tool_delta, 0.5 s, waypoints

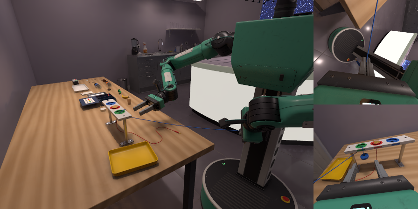R -97 320 719, -81 25 -53, -55 0 83, 54. L 318 333 524, 18 71 68, 18 -71 68, 1. Camera 432, -1 37 93, 100 3 0

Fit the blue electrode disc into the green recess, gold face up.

R501499519499508495500 L493500500500500500499
